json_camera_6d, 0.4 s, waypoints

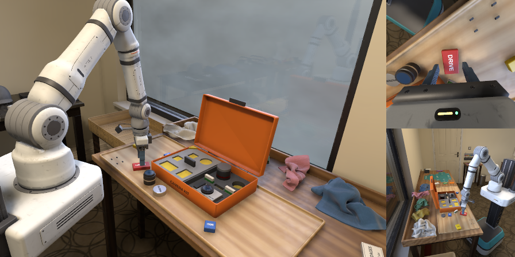R -225 132 1177, -5 92 39, -30 -39 87, 58. Camera 645, 5 -92 -39
{"arm": {"position": [-0.225, 0.132, 1.177], "rotation": [-0.953, 0.071, -0.295, -0.299, -0.386, 0.873], "gripper": 0.058}}

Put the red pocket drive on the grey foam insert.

{"arm": {"position": [-0.226, 0.150, 1.185], "rotation": [-0.950, 0.075, -0.302, -0.307, -0.385, 0.870], "gripper": 0.018}}
